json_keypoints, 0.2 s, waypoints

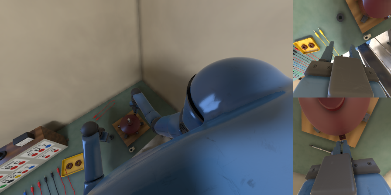R 492 -247 81, -11 18 -98, 86 50 0, 10. L 397 63 196, 0 1 -100, -72 -70 0, 52. Base. Camera 86 -45 951, 44 -35 -83, -62 -78 0
{"right": {"points": [504.9, -268.9, 198.5, 478.9, -254.5, 81.3, 504.7, -239.5, 81.2]}, "left": {"points": [396.9, 62.6, 316.2, 371.0, 38.0, 196.1, 422.9, 88.4, 196.4]}, "base": [0.0, 0.0, 0.000]}

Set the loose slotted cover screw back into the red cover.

{"right": {"points": [501.5, -265.4, 198.1, 477.0, -250.2, 80.8, 500.4, -236.1, 80.9]}, "left": {"points": [396.9, 62.7, 316.2, 371.0, 38.2, 196.1, 422.9, 88.6, 196.4]}, "base": [0.2, -0.2, 0.000]}
